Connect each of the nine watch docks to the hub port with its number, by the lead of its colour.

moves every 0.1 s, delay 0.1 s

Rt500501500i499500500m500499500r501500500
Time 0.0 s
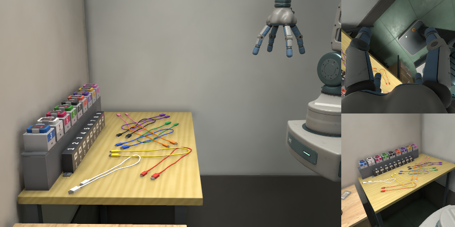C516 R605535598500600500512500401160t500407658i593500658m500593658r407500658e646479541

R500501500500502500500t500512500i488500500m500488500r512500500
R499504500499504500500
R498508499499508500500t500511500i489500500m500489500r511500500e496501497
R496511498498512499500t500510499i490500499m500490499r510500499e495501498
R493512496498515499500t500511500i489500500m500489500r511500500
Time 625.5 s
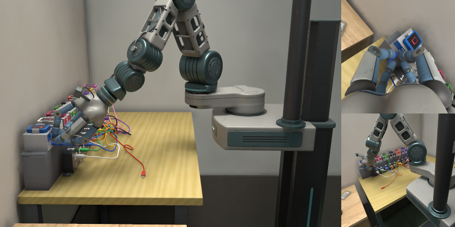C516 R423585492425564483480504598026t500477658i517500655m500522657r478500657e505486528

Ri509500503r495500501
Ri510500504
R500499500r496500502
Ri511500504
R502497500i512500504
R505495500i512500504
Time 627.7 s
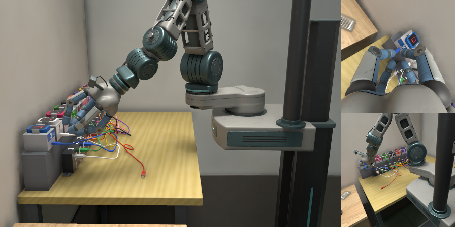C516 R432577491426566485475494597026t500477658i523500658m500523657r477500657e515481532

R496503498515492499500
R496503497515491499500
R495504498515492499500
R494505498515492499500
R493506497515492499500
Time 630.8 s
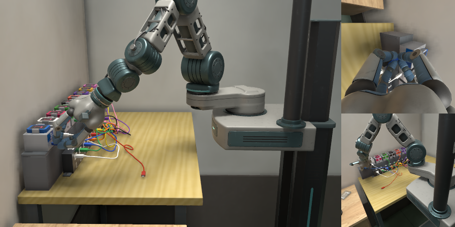C516 R423587489430571501451450571007t500486658i511500657m500512656r484500657e505490519

hold
hold
R497499501
R500499500i495500497m500496497r507500497
R500500500t500503498i499500498m500499499r504500498
R500500500t500496500i506500500m500506501r498500500
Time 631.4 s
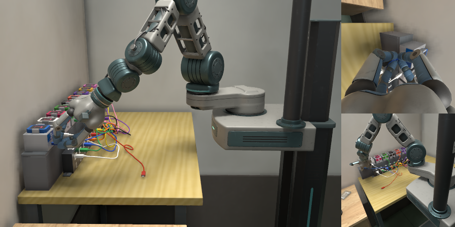C516 R424587489429571501451450571006t500486657i511500656m500511656r485500657e505489519

Rt500492500i511500501m500511502r493500501
Rt500492501r493500501
Rt500494500r493500501
Rr494500500
Rr495500501
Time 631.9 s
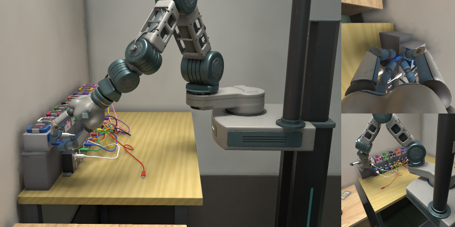C516 R423587489429570501451450572025t500477657i521500657m500522657r478500657e505489518

Ri501500500
Rt500501500
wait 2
R501499500r499500500
R504497500
R507495500
R510492500r500500501
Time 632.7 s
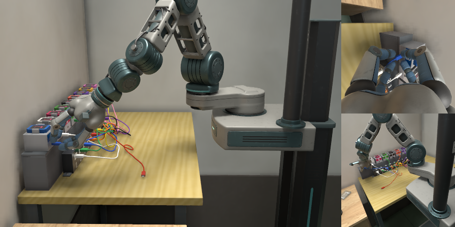C516 R424586489429570501451450571025t500478657i522500657m500522658r476500657e507489519

R514489499
R516487499
R516487499r501500500
R513490500
R510492500r501500499
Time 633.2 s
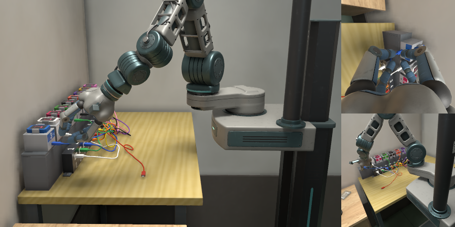C516 R432580488429570501451450571025t500478657i522500657m500522658r476500658e513485522

R505495500
hold
hold
hold
R505500500499498499500m500499500r501500500
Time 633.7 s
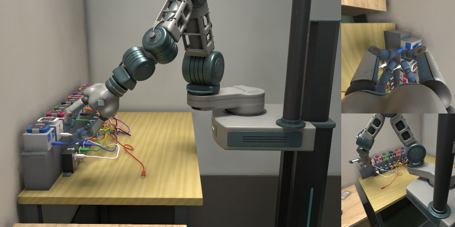C516 R434578488429570501451450571025t500478657i522500657m500522658r477500657e514484523

R510500500498495498500t500504498i493500497m500492497r507500497
R516501502498492497500t500503500i497500500m500497500r503500500
R520502504497488496500t500506498i491500496m500491496r509500496
R522503507497485496500t500511495i484500492m500483491r516500492
R523504509496484495500t500501500i499500500m500498499r502500500
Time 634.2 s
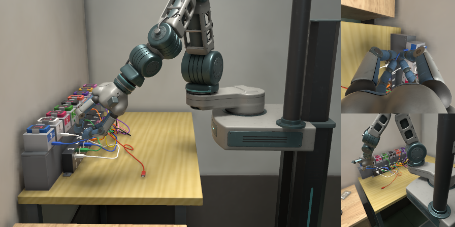C516 R442579489434574486437455564009t500485655i514500654m500513654r486500654e518480534

R524505510497483494500t500503499i495500498m500494498r505500498
R524506511497483493500t500495503i506500503m500505503r494500503e503497544
R523506512497483493500t500495503i506500504m500507504r493500504e500499543
R522507514498483493500i507500504r493500504e500499539
R523508513498482493500e500500534
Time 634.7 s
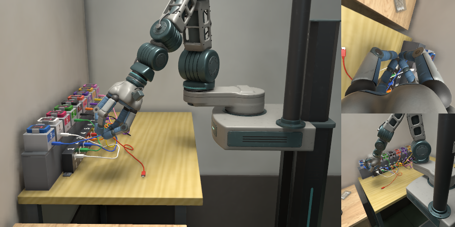C516 R455583495450579465417466543017t500481657i517500657m500517657r482500657e519479555

R522508513498482493500e499501530
R521508514499482492500m500501500e497502526
R521509515500482492500e495503522
R520511515500483493500e493504519
R519512515500483493500e490505516
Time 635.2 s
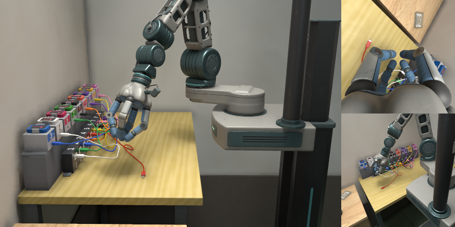C516 R467587502473583452404477515020t500480658i519500658m500519658r481500658e518480568

R518513516501482493500
R517514516501482493500t500498500i502500500m500502500r498500500
R514516515501484493500
R511516513502486494500m500502500
R508515510502488495500
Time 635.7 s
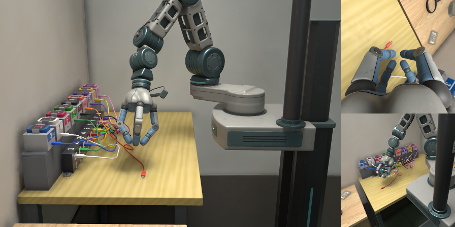C516 R476595510498586449402489485023t500479658i521500658m500521658r479500658e510483571

R505514507502491496500
R503511505501494497500
R501507502501496499500
R500504501
hold
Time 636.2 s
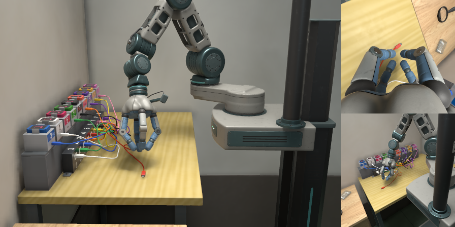C516 R478600512506587452404493474024t500478658i521500658m500521658r479500658e505486570

hold
hold
R500502496498500500500
R500505492495499500500
R500510488491499500500
R500514486487499500500
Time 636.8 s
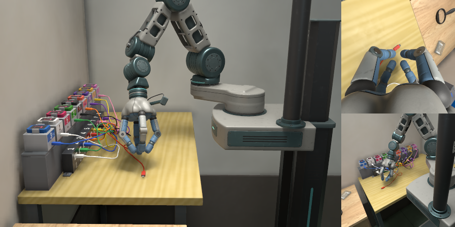C516 R478602509507584446404491474024t500478658i521500658m500521658r479500658e501488569

R499516487486499500500
R499516490487499500500
R500515493490500501500
R500514495494500500500
R500512497497500500500
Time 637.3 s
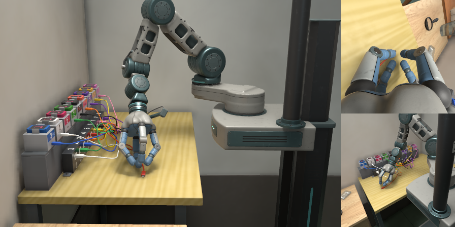C516 R478610503508572431404486475024t500478658i521500658m500521658r479500658e489500568

R500509498
R500506500
R500503500
R500502500r499500500
hold
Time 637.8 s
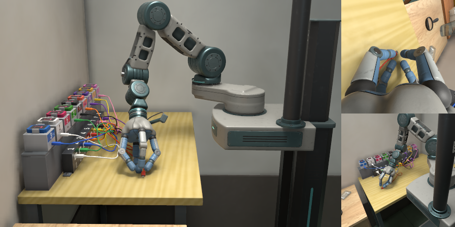C516 R477613503508571430404486475024t500478658i521500658m500521658r481500657e486503568

Rr497500501
hold
Rt500506500i495500500m500495500r502500501
R500502500r503500501
R501503500t500506500i495500500m500495500r503500501
Rt500506500i495500500m500495500r504500501
R501503500t500501500i495500500m500495500r504500501
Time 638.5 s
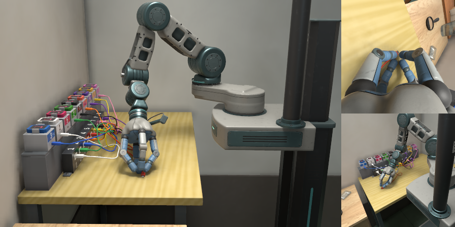C516 R478614503508571430404486475013t500484658i516500658m500516658r485500657e486503568

Ri495500500m500495500r504500500
R500505499t500500499i494500500m500495500r505500500
Ri494500500m500494500r506500500
Ri494500499m500494499
R501503500m500494499r507500499
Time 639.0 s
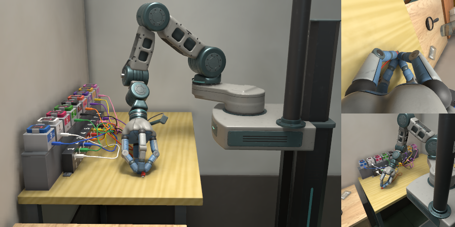C516 R478614503508571430404486475009t500484658i511500659m500511659r488500659e486503568

R501501500t500510495i486500491m500485491r515500491
R501497499t500518490i473500482m500473482r527500482
R501492498t500525484i464500472m500464472r535500472
R500486498t500523486i469500477m500468476r531500477
R500484497t500518490i478500485m500476484r522500485
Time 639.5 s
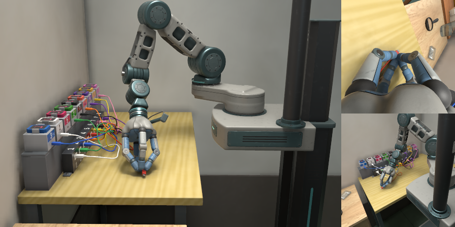C516 R478611503508571430404486475007t500483658i507500657m500510658r491500657e488501568

R500484495t500513493i485500490m500483489r515500490
R500485494
R500488495
R500492497
R500496498
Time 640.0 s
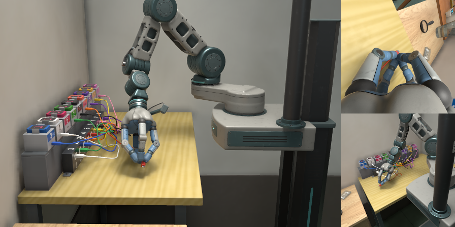C516 R478604500508571430404486475008t500483658i508500657m500511658r491500657e492496568

hold
hold
hold
R499495500500502499500
R499489500500505499500
R498483501499509499500
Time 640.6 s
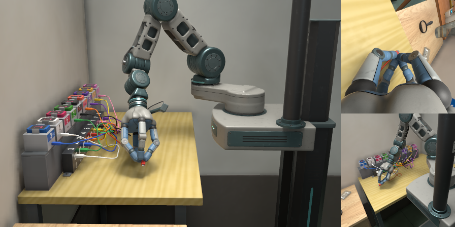C516 R478602500507571430404487477008t500483658i508500657m500511658r491500657e494494568

R495480502499513498500
R491479504499516498500
R489479505499517498500t500514492i482500489m500480488r518500489
R487481507499518498500t500513494i484500491m500482490r516500491e526488511
R485484509499518498500t500514492i482500489m500480488r518500489e525491512
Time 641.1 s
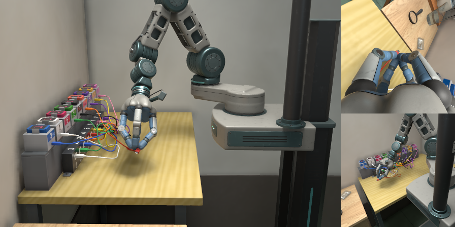C516 R473592502491570429401490503008t500483658i508500657m500510658r491500657e506486573

R485485510498518498500t500513494i484500491m500482490r516500491e522492511
R484487510498519498500e519493508
R483489511498519498500t500514492i482500489m500480488r518500489e518494507
R483490512498518498500t500517491i479500486m500477485r521500487e516496507
R483492512498518498500t500519490i476500484m500473483r524500484e515497506
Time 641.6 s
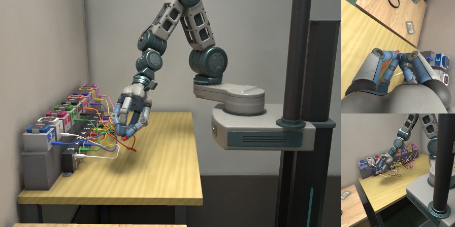C516 R464585507470569434407495536008t500483658i508500657m500511658r491500657e516483578

R482493512498518499500t500521488i473500481m500470480r527500481e513496504
R482494512498519499500t500519490i476500484m500474483r524500484e511499502
R481495513498519498500t500518490i478500485m500475484r522500485e509498501
R481496514498519499500t500519489i476500484m500474483r524500484e506499498
R481497514498518499500t500521488i473500481m500471480r527500481e504499497
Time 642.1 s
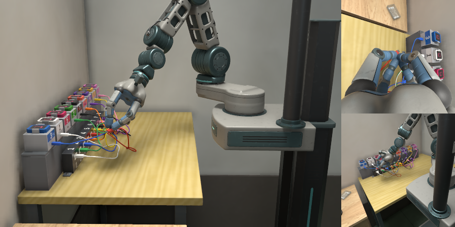C516 R454582514452568445424500565008t500483658i507500657m500510658r491500657e521482579

R481498514498518499500t500523486i470500478m500468476r530500478
R480499515498519499500t500522487i472500480m500469478r528500480
R480501515498519500500t500519489i477500484m500474482r523500484
R479502515498519500500t500521488i474500481m500471480r527500481
R479503515497518500500t500523486i471500478m500468476r530500478
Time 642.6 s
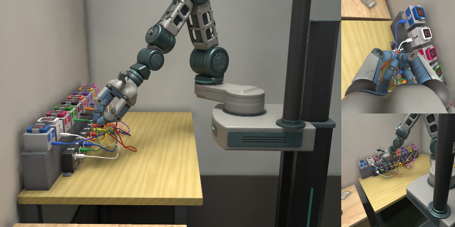C516 R443581522436567461450504587008t500483658i507500657m500510658r491500657e520482575

R478504515497518500500t500526484i468500475m500465473r532500475
R479505513498517501500
R481507511499514501500t500523486i471500478m500468477r529500479
R483507508499510500500t500525484i468500475m500465473r531500476
R484507506499506500500t500523486i471500478m500468477r529500479
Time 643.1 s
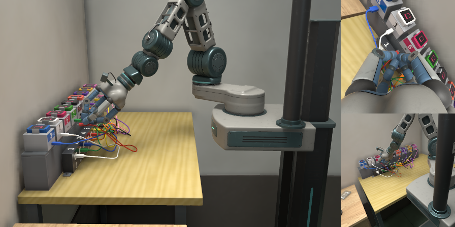C516 R431584529427565478477508597008t500483658i507500657m500510658r492500656e513484568

R488505504t500518490i479500485m500475484r521500486
R492504502t500513494i485500491m500482490r515500492
hold
Rr515500491
Rt500513493
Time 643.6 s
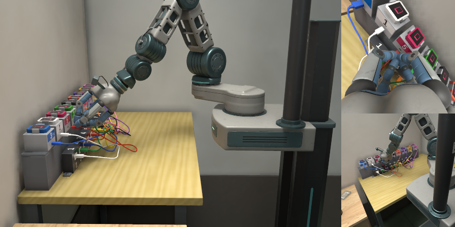C516 R426586531427565480481509598008t500483658i508500657m500511658r491500657e510486566

hold
R499500500
R498499501500499500500
R497499502500498501500
R497499502
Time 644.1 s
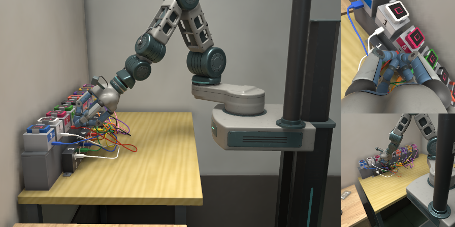C516 R426585531427565479480508598008t500483658i508500657m500511658r491500657e510486567

R497500500
R497500499
hold
R498499500t500514493i483500490m500480488r517500490
R497500500t500513493i484500490m500481489r515500491
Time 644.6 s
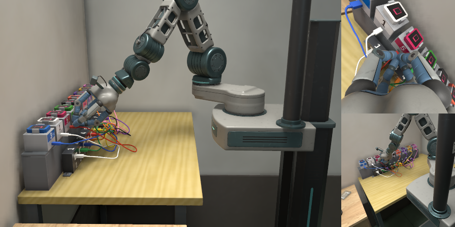C516 R425585531427564478479508597008t500483658i508500657m500511658r491500657e509486567

R497500500t500516492i481500488m500478486r518500488
R496499500t500518490i478500485m500475483r522500485
Rt500520488i475500482m500471480r525500483
Rt500522487i472500480m500469478r528500481
Rt500524485i469500477m500466475r530500477
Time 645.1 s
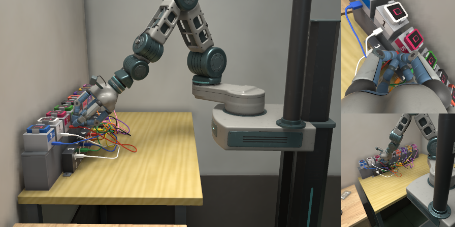C516 R425585531427565478478508597008t500483658i507500656m500511658r492500656e509486567

Rt500525484i468500475m500465473r532500476
R497500500
R498500500
R498500499
hold
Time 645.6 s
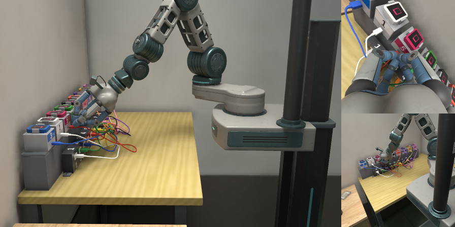C516 R425586531427565478478508597008t500483658i507500656m500510658r492500656e509486567

R497499499
R496499499
R495499499
R494499499
R494499500
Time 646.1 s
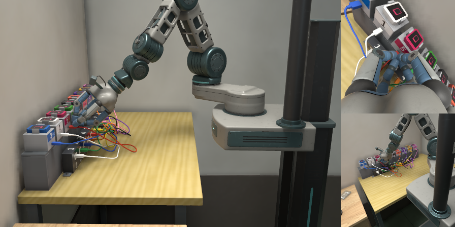C516 R424586531427565478478508597008t500483658i507500656m500510658r492500656e509486567

hold
hold
R495500500
hold
R494500500
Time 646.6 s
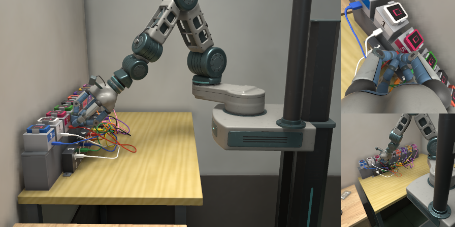C516 R424586531427565478478508597008t500483658i507500656m500510658r492500656e509487567

hold
R493499500
hold
hold
hold
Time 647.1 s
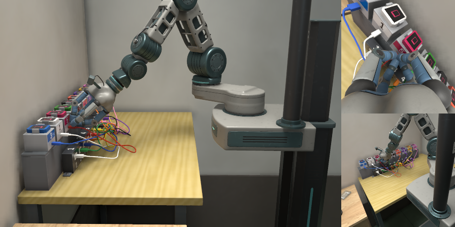C516 R423585530427565478478508597008t500484658i507500656m500511658r493500656e508487567

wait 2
Rt500523487i472500479m500468477r527500480
R499500500501500500500t500512492i488500490m500484488r512500490
R500500500502499500500t500499498i508500499m500504497r492500499
R500500500505498500500t500494499i515500501m500512499r485500501
R502499499510496500500t500493501i514500502r485500503
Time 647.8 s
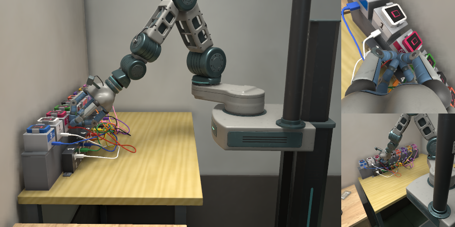C516 R423585531427565479477505597013t500482656i512500655m500515656r488500655e508487567

R504498497514495500500t500494501i511500502m500508501r489500503
R504498495516494500500t500498500i510500502
R503499494517493499500i508500502r499500500
R502501494517493499500t500501500i506500502
R502502495517494500500i504500502
